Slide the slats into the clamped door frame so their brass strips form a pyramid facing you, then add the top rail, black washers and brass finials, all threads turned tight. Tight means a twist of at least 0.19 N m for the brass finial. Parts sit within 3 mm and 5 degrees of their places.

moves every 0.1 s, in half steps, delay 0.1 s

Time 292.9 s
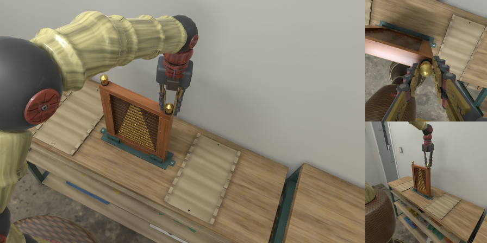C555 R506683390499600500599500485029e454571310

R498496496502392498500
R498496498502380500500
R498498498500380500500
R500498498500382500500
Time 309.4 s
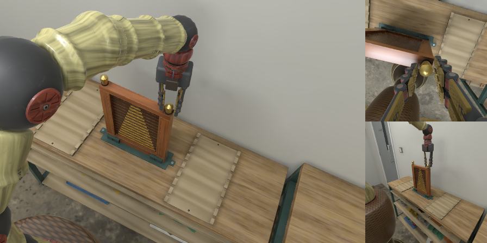C555 R506683390500600499599500487038e454571310

hold
hold
hold
hold
R500498498500476500500
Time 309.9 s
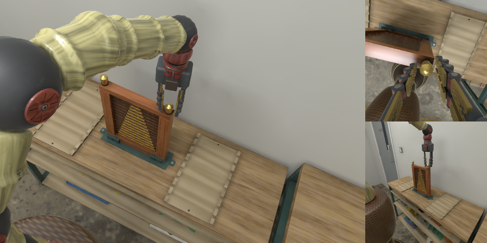C555 R506683390500600499599500487038e453571310

R500496498500430500500
R500496498500396500500
R500496496502382500500
R500498496502380500500
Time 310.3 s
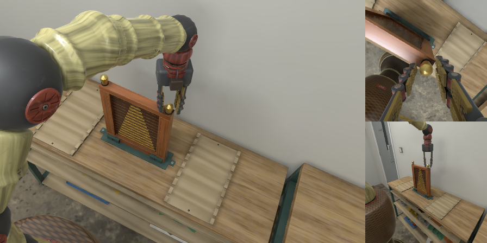C555 R506683390500600499596500527038e453571310

R500498496500406500500
R500496498500544500500
hold
hold
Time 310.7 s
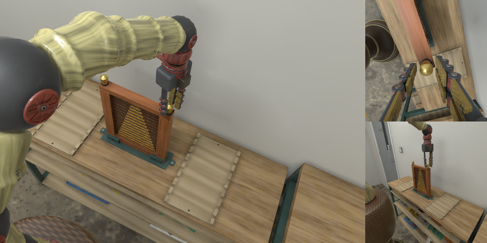C555 R506683390500600500573500569038e453571310

hold
hold
R498498498500502500520
R498498498500506500500
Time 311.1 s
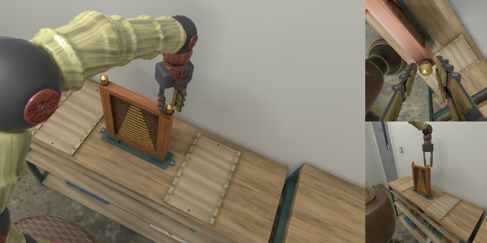C555 R506683390500600500588500548038e453571309

R500498498500508500500
R500496498500508500500
R500496498500508500500
R500496498500510500500
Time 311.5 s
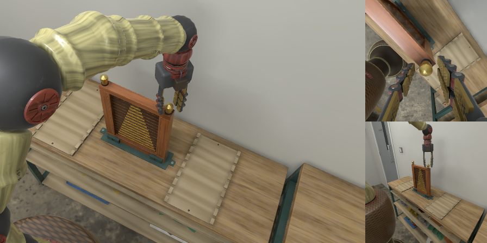C555 R506683390500600499590500543054e453571310

R500498496500510500500
R500498496500508500500
R498496498500508500500
R498496498
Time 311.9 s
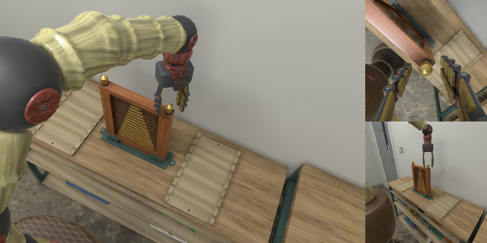C555 R506683390500600499592500538058e453571310

hold
hold
R500496498
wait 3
R500498498500482500500
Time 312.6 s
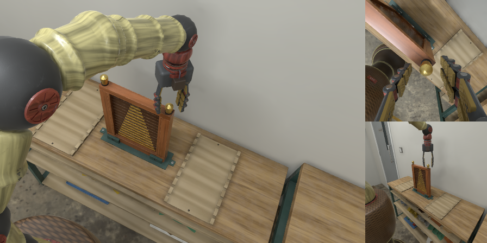C555 R506683390500600499593500536058e453571310

R500498496500444500500
R498496496500410500500
R498496496500416500500
R500496498500452500500
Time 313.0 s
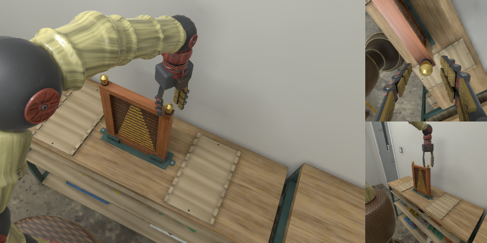C555 R506683390500600499576500565058e453571310

hold
hold
hold
hold
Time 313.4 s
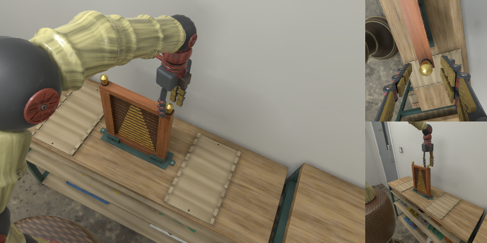C555 R506683390501600499561500580058e453571310

R498496496502500500460
R498498496502500500460
R500498496500500500460
hold
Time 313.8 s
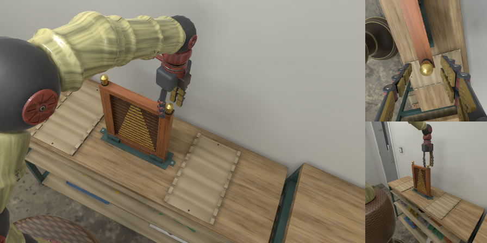C555 R506683390501600500561500580057e453571309

R500496500500500500460
R498496498500500500460
R498496498500500500460
hold
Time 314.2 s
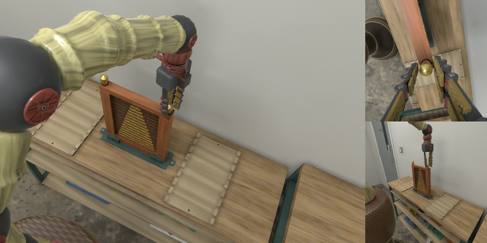C555 R506683390501600499561500580027e453571310

hold
hold
hold
hold
hold
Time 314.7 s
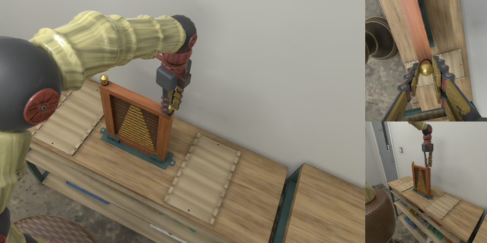C555 R506683390500600499560500580024e453571310

hold
hold
R500498498500506500500
R500498498500518500500
R500498498500530500500
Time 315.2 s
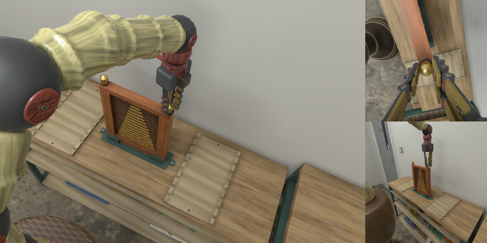C555 R506683390500600499564500577024e453571310

R500498498500532500500
R500498498502522500500
R500498498502516500500
R500496498500514500500
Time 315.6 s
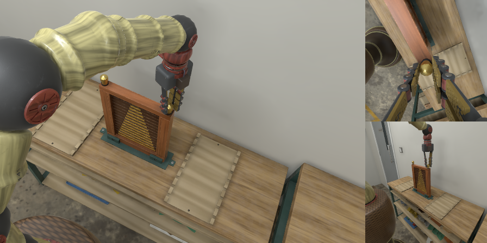C555 R506683390500600500575500567024e453571310

R500496498500512500500
R500498498500496500500
hold
hold
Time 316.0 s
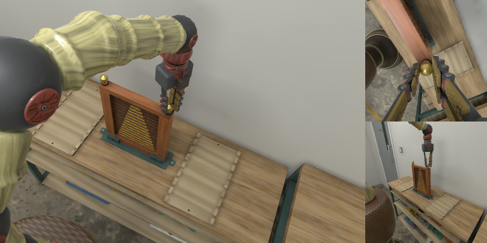C555 R506683390500600499576500565024e453571310

hold
hold
R500498498500500500534
hold
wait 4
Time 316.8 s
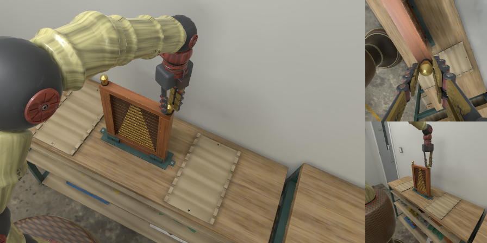C555 R506683390500600499576500565030e453571310

hold
hold
hold
hold
